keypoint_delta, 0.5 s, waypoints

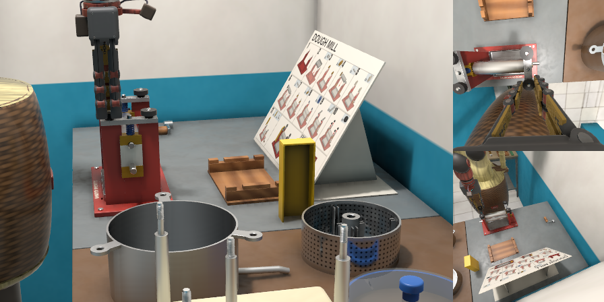R -217 322 1304, 0 100 0, 18 0 -98, 27. Camera 523, 0 30 95, 100 1 0

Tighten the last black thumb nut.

R500498499501501515500501484
